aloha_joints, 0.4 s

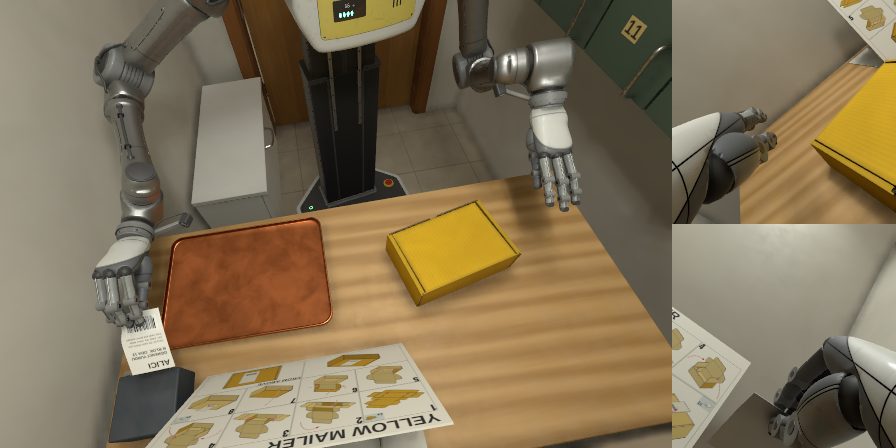R joints -24 55 8 112 118 18 -63, 527 -595 201, 83 -15 -53, 53 -9 85, 0, tips 18 47 133, 24 59 135, 7 60 135, -11 56 131. L joints -3 17 -14 138 11 -82 9, 487 235 157, 18 -3 -98, -95 26 -18, 40, tips 30 -104 101, 29 -155 104, 5 -166 110, -19 -156 105. Torso joints 789. Base. Camera 807 -281 751, -52 11 -85, 32 94 -7
[-0.060, 0.300, -0.245, 2.404, 0.185, -1.424, 0.160, 0.38, 0.030, -0.104, 0.101, 0.029, -0.155, 0.104, 0.005, -0.166, 0.110, -0.019, -0.156, 0.105, -0.420, 0.963, 0.145, 1.958, 2.061, 0.321, -1.108, 0.00, 0.018, 0.047, 0.133, 0.024, 0.059, 0.135, 0.007, 0.060, 0.135, -0.011, 0.056, 0.131, 0.789, 0.000, 0.000, 0.000]

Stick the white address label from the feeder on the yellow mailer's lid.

[-0.054, 0.359, -0.228, 2.387, 0.311, -1.401, 0.097, 0.38, 0.030, -0.104, 0.102, 0.029, -0.155, 0.104, 0.005, -0.165, 0.110, -0.019, -0.157, 0.105, -0.400, 0.994, -0.003, 2.159, 2.238, 0.518, -1.342, 0.00, 0.016, 0.058, 0.128, 0.023, 0.051, 0.132, 0.006, 0.056, 0.133, -0.011, 0.055, 0.131, 0.789, 0.000, 0.000, 0.000]
